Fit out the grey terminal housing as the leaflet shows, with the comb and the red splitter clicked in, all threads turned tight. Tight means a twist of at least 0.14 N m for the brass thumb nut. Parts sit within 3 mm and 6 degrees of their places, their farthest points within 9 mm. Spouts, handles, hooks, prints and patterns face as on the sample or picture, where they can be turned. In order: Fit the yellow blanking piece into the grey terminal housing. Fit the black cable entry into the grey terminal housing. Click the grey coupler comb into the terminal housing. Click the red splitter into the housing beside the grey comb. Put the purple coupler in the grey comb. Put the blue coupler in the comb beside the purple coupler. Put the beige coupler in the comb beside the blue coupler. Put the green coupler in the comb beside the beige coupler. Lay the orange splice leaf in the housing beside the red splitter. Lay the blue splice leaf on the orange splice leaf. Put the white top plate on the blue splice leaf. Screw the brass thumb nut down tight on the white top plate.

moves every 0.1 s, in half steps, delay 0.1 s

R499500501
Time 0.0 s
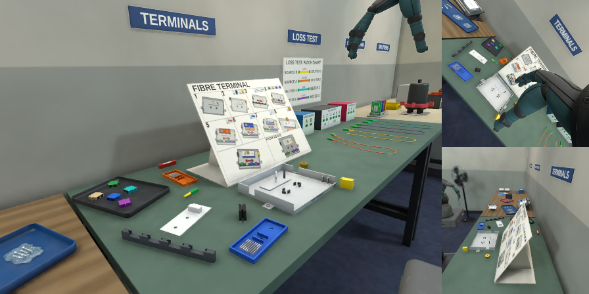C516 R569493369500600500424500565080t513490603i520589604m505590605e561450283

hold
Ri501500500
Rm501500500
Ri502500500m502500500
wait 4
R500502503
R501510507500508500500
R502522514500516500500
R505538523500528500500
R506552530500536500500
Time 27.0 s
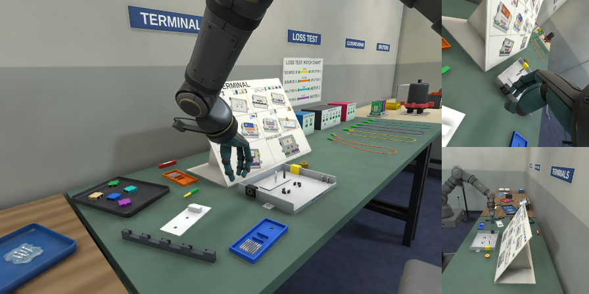C516 R503554385501600502567498574020t512523604i520556605m505556606e520468306

R403500396499472501500
R403500396499472501500
R404502398499470501500
R406504399497470500500
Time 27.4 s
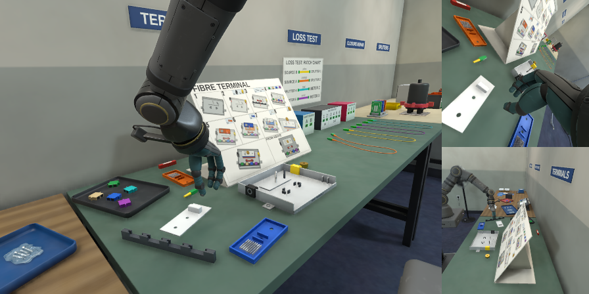C516 R488554369500600501555499584022t512522605i520557605m505556606e520465297

R409512402499472501500
R424526418499478501500
R441540440499482501500
R464544465
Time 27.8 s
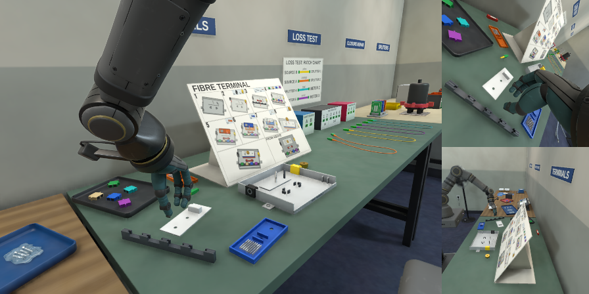C516 R474556355500600501542499591022t512522605i520557605m505556606e518465291

R484540482
hold
hold
R501504501
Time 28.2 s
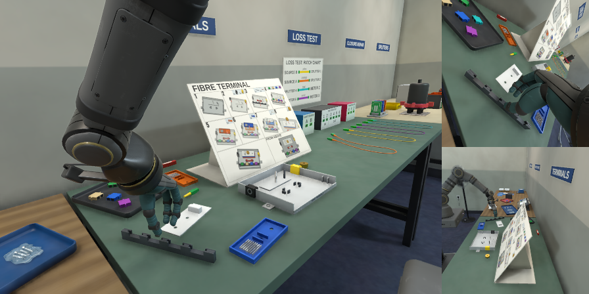C516 R471562351500600500539500592022t512522605i520557605m505556606e514468290

hold
hold
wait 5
R501512501
R500526500
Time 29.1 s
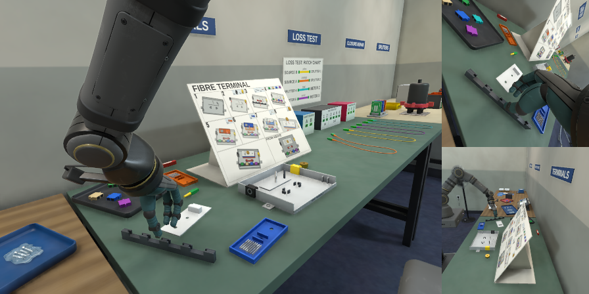C516 R471562351500600500539500592022t512522605i520557605m505556606e514468290

R500534500499500499500
R500534500t500504500i500498500m500497500
R500528500t500506500i500496500m500494500
R501524501t500506500
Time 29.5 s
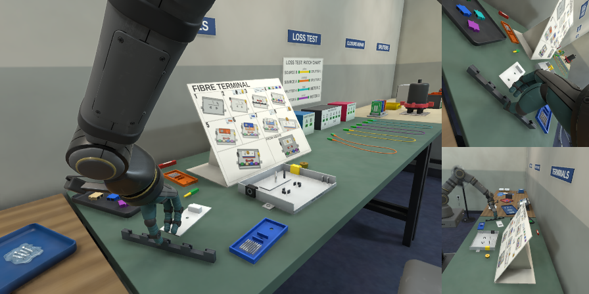C516 R471567351500600500539500592021t512523605i520556605m505556606e512470290

R501516501t500506500i500496501m500494500
Rt500506500i500496501m500494500
Rt500505500i500495500m500494500
Rt500501499i500493499m500499499
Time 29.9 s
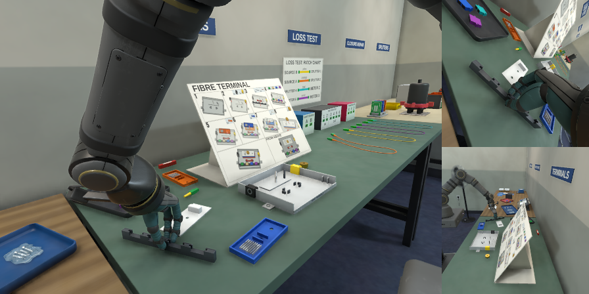C516 R471570351500600500539500592009t513529605i520552606m505549606e511472290

Rt500500499i500493499
Rt500506498i500498499m500496498
Rt501513496i499497498m500493498
Rt502520494i498495497m499491497
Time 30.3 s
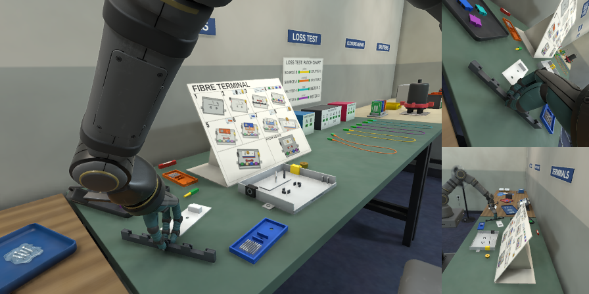C516 R471570351500600500539500592007t512528605i521547606m505548605e511472290

R499496501t502520493i498492497m499491496
R499476501m499490495
R500452503
R503420509500498500500
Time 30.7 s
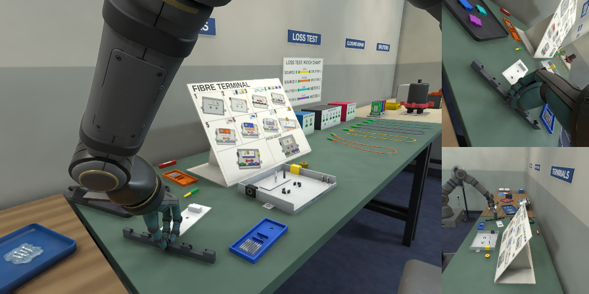C516 R471569351500600500539500592004t513531605i520548605m505548606e511472290

R509402522500494500500
R525416556500480500500
R545446592500466500500
R560472619500454500500
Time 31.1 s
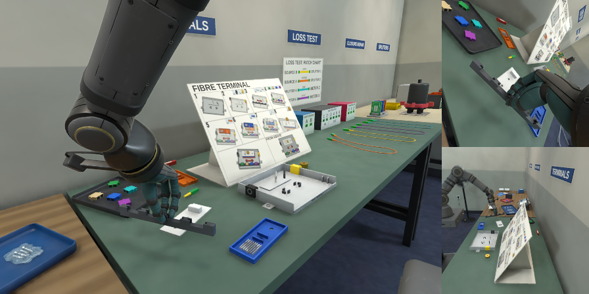C516 R471556354500600500536500593004t513531605i520548605m505548606e517466290

R568484631500450500500
R573482634500448500500
R580476630500450500500
R591464621501454501500
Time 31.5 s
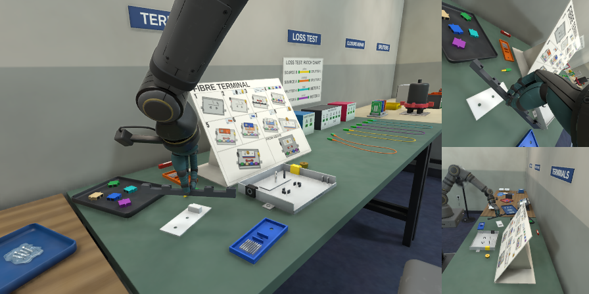C516 R481553373501600499512501599004t513531605i520548605m505548606e524462298

R600456607501456501500
R616460583501456501500
R631474564501456501500
R641492543503454500500
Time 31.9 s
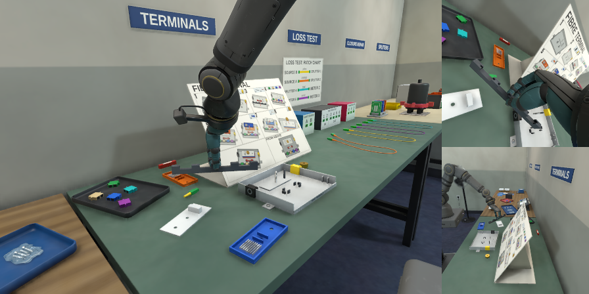C516 R496547390500600499487501599004t513531605i520548605m505548606e535459307

R646506530501454499500m499489494
R647516519501452499500e622498525
R648524515501452499500e627508524
R647532511503452500500e632518524
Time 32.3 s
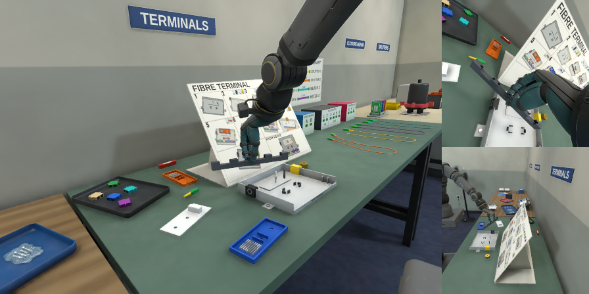C516 R517548395500600499464501593004t513531605i520548605m505547606e553457311

R645536509501452501500
R630542507503458503500
R607550506503466503500
R572552504501476501500
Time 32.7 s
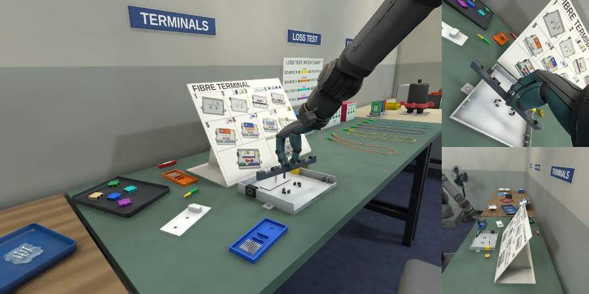C516 R539553396500600499442501581004t513531605i520548605m505547606e573461315

R538548503
R515534502
hold
hold
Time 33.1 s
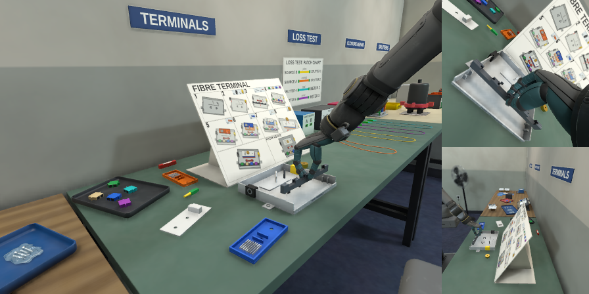C516 R548561397499600500433500575004t513531605i520548605m505547606e583467319

R500502500
hold
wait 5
R500500500503498500500
R500502500503496500500
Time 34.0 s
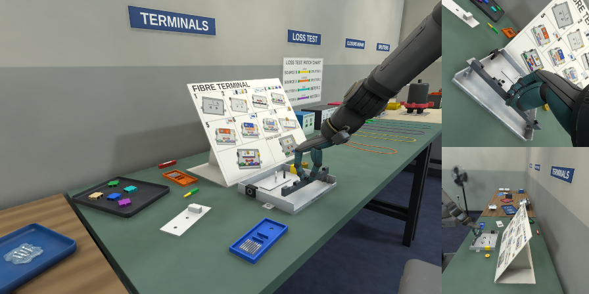C516 R548562397500600500433500575004t513531605i520548605m505547606e583467319

R500504500504496502500
R499506501
R499510501
R499512501500498500500
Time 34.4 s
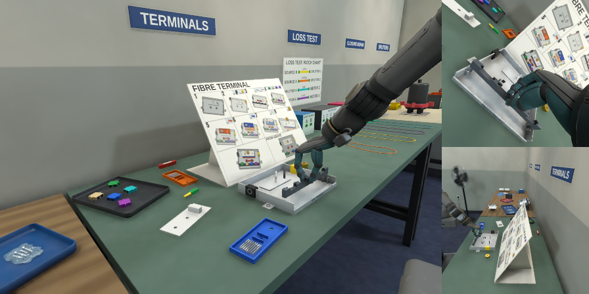C516 R548563397499600502432498573004t513531605i520548605m505547606e585468319

R500514500
R500514500
R500514500t502517493m499488493
R500514500
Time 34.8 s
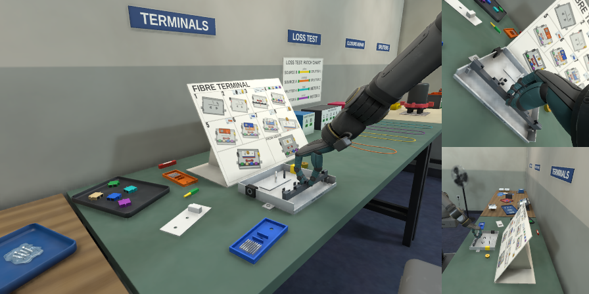C516 R548565397499600502432498573004t513531605i520548605m505547605e586469320

R499514501
R499514501
R499512501
R500508500
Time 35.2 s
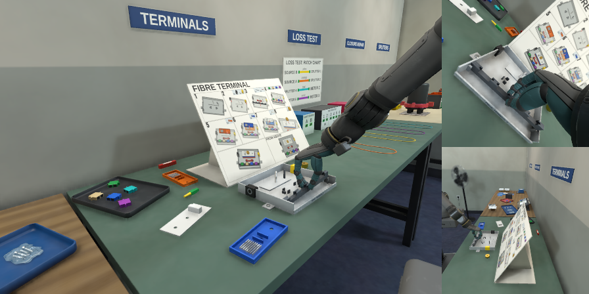C516 R548567397499600502432498573004t513530605i520547605m506546605e586471321

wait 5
R499500499
hold
hold
hold
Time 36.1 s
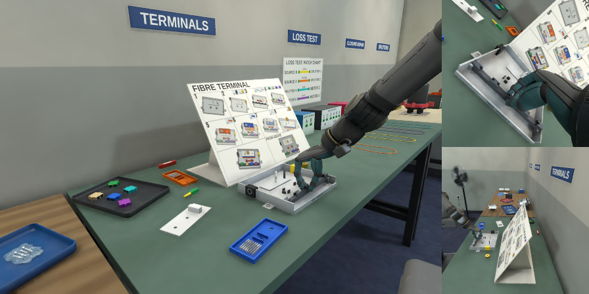C516 R548568397499600502432498573004t513530605i520547605m506547605e587471322

R499504501496500501500t502525489i498490496m498486492
R499508501490500501500t503528487i497489495m498485491
R497512503489500502500
R497512503
R499512501
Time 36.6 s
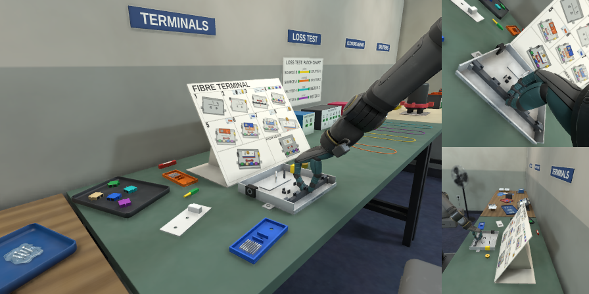C516 R548569397498600497431501573003t513530605i519547605m506546604e586472323

R499514501
R497514500500500500500
hold
hold
hold
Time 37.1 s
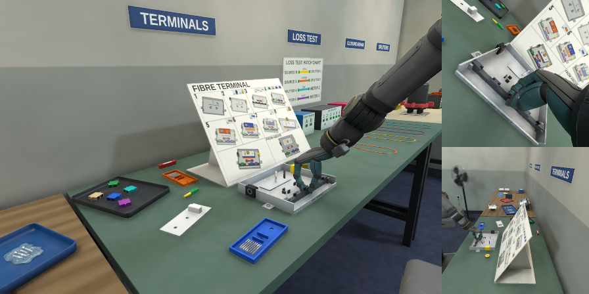C516 R548569397498600497432501573003t513530605i519546605m506546604e586473324

R499502499
R499496499
R499494499
hold
hold
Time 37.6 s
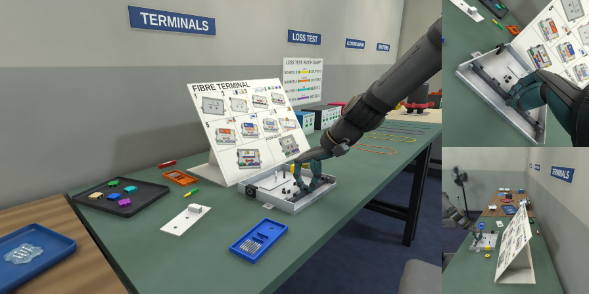C516 R548569397498600497431501573003t513530605i519547605m506546604e586472323

hold
R499498501t502522491i499492497m499488494
Rt501508498i500497499m499496498
Rt500499500i500501500m499500500
R499500499t500499500m498501500
Rt500499500i499502500m500502500
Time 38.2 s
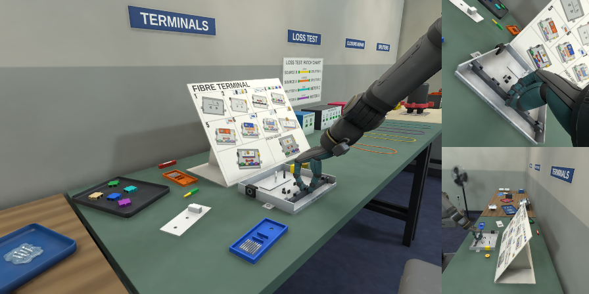C516 R548569397498600497432501573006t513529605i520548605m507547605e586472323

Rt500498500i500502500m500502500
Rt500494500i500506500m500506500
Rt500493499i500507500m499508500
R499500501t500495499i501505500
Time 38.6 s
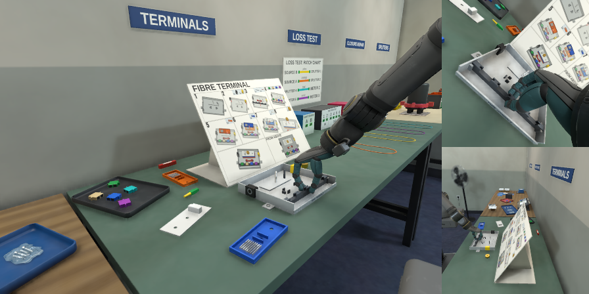C516 R548569397498600497431501573014t513525605i519552605m506551605e586472323

Rt500498499i501503500
R499496501m500501500
R499478501
R494456500500502500500t500499500i500502500m500501500
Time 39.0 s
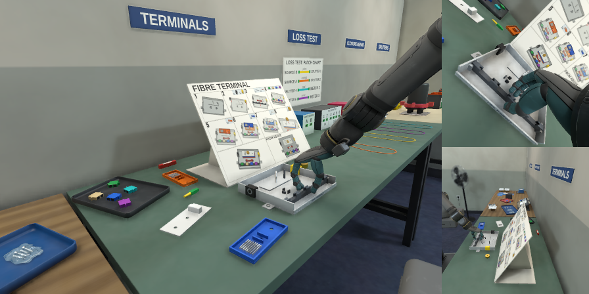C516 R548569397498600497432501573022t513522604i520556605m505557605e586472323

R476446495501514499500
R454448491501526499500
R434462488503538497500
R421476486503546497500
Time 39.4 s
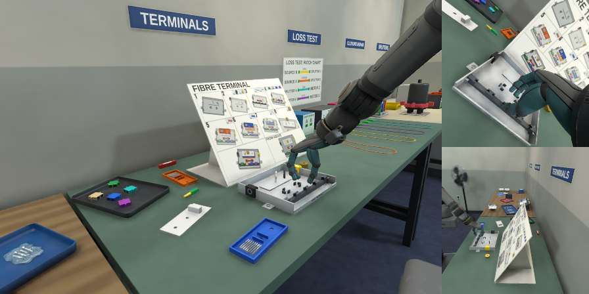C516 R544561396498600497437501578024t513521604i520558605m505557605e581467320

R418488486503550497500
R418492486503550497500
R423494487503546497500
R428494488504542499500
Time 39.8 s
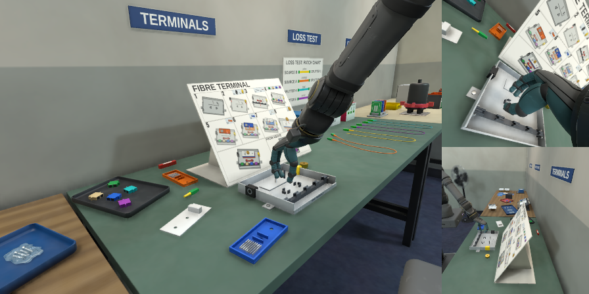C516 R532560394499600498460501591024t513521604i520558605m505557605e565460317

R434492491504536499500
R442492491504532499500
R455492496503526497500
R470494498501516499500
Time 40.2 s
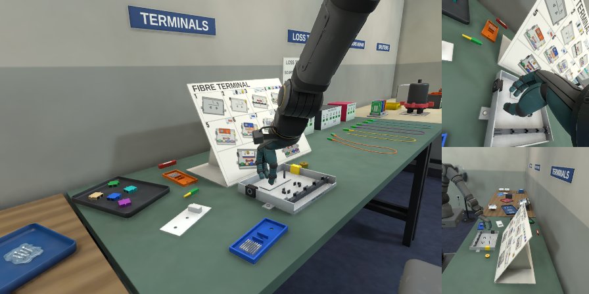C516 R522559392500600500478500598024t513521604i520558605m505557605e546459312

hold
hold
hold
hold
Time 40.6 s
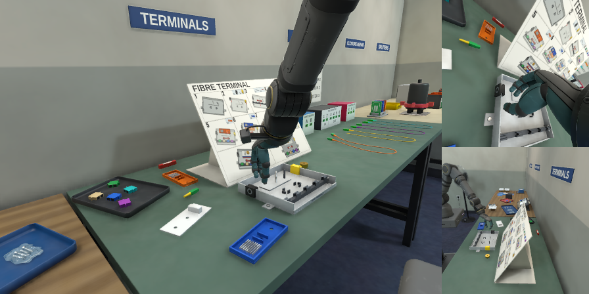C516 R520558392500600500483500599024t513521604i520558605m505557605e538460309

hold
R500496500
R500486500e503486500
R500470500e504470502
R500452500e503452500
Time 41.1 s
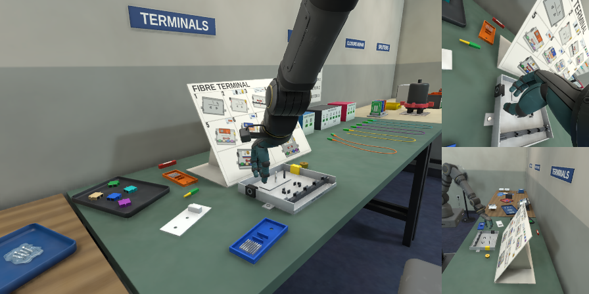C516 R520557392500600500483500599024t513521604i520558605m505557605e538459309

R500436500e502442496
R500428500e502438493
R499432501e502438496
R500436503e501440499
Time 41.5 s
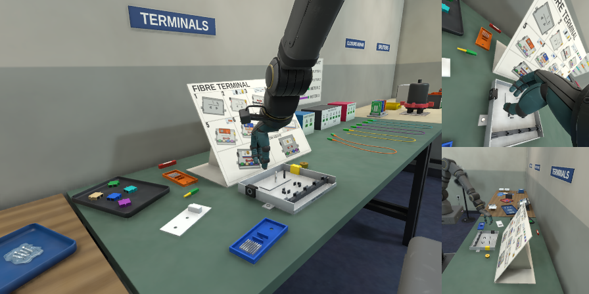C516 R520548392500600500483500599024t513521604i520558605m505557605e538451308

R500442503e499442501
R501442501e500442500
R500444500e500442500
R500446500e500444503
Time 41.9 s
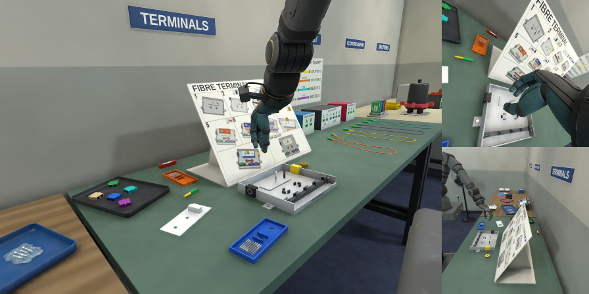C516 R520539392500600500483500599024t513521604i520558605m505557605e538442308

R500456500e498446507
R500470500e498462507
hold
hold
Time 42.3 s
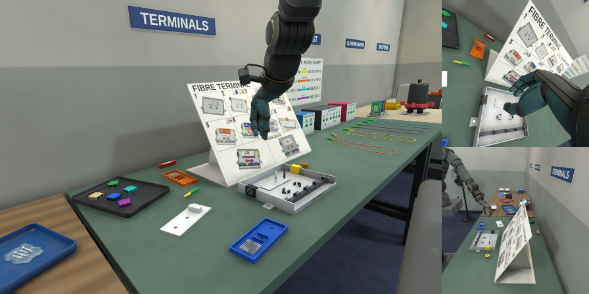C516 R520532392500600500483500599024t513521604i520558605m505557605e538434309

hold
hold
B501499502
B505493511
B511484525
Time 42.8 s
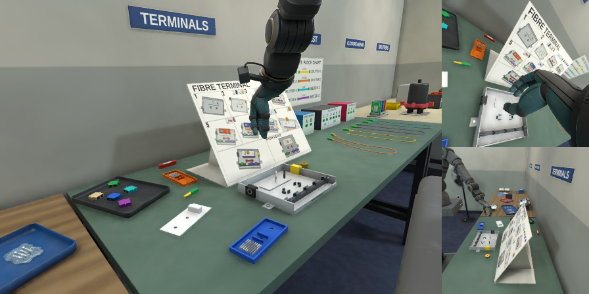C516 R519532392500600500483500599024t513521604i520558605m505557605e538433309

R500502506 B518474540
B524467553
B529461564
B533456571
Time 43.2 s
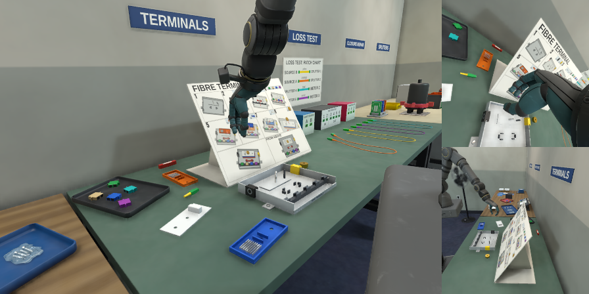C516 R506532399500600500471500596024t512521604i520558605m505557605e535433317

B535453575
B536453576
B535455574
B532459568
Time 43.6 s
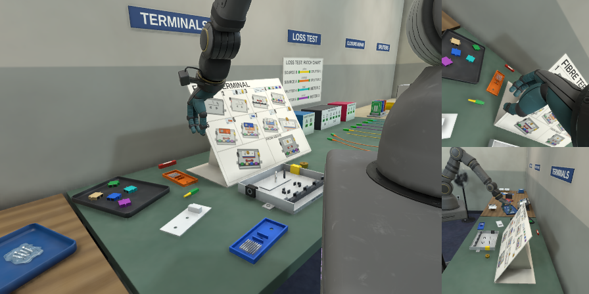C516 R480532406500600500451500587024t513521604i520558605m505557605e527433333

B527464559
B521471548
B515479534
B508488519
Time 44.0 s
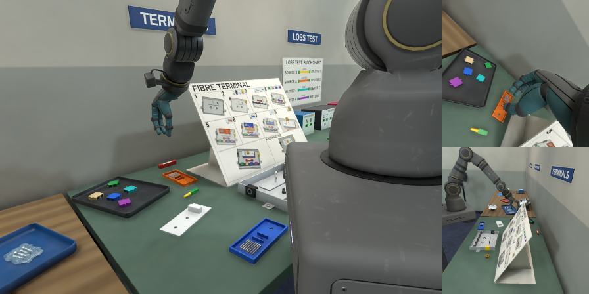C516 R461532408500600500437500578024t513521604i520558605m505557605e518433343

hold
hold
hold
hold
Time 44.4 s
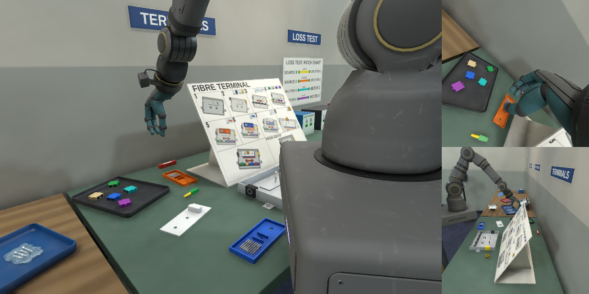C516 R458532407500600500436500577024t513521604i520558605m505557605e516433345

hold
R491510519503502497500
R483520540504502496500
R469536570509504492500
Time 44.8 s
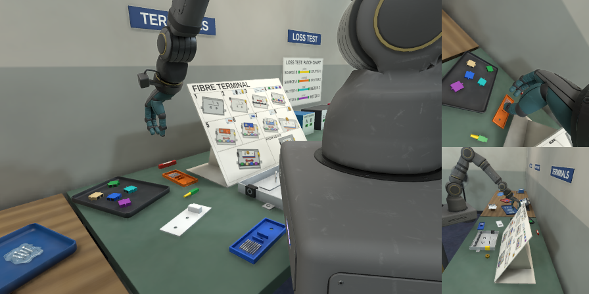C516 R458532409501600501436500577024t512521604i520558605m505557605e516433345

R460548592513506491500
R452558610515508489500
R449564619516508488500
R451568623516508488500
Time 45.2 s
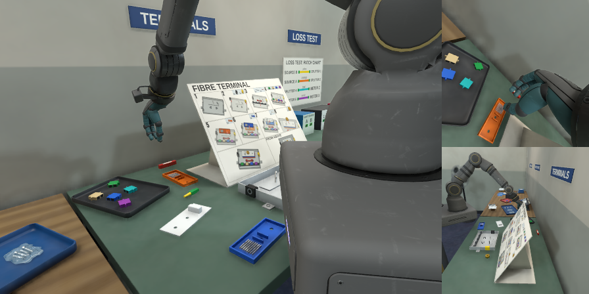C516 R452539423506600506439499579024t512521604i520558605m505557605e505442350

R456568623516508488500
R466566613516506491500
R478560603513504493500
R493558589509502495500
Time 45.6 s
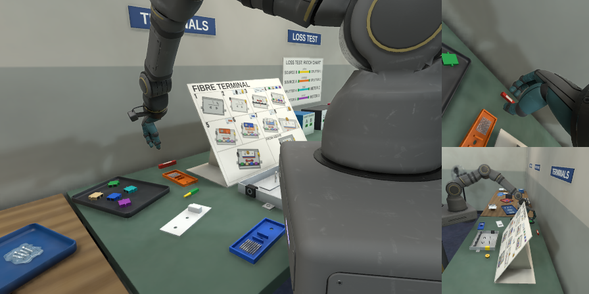C516 R446550442513598514442497581024t512521604i520558605m505557605e494461358

R506554582506502497500
R517554574504502499500
R525552567
R524542555
